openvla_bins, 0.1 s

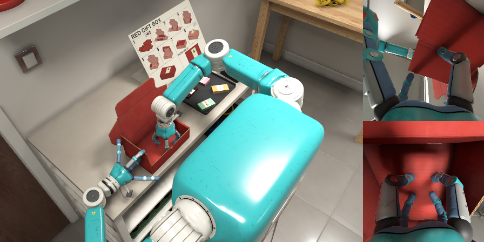R -62 88 1242, 2 64 77, 9 76 -64, 45, tips 0 -32 124, 29 0 123, 0 26 123, -32 0 123. L -150 131 1079, 64 -60 48, -24 44 87, 72, tips 0 45 126, 98 0 106, 0 -40 126, -98 0 106. Base. Camera 1901, -2 -64 -76

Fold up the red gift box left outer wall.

128 128 128 128 128 128 86 128 130 127 129 128 127 128 128 128 128 128 128 128 128 128 128 128 128 185 128 138 127 128 128 128 128 126 128 128 128 128 128 128 128
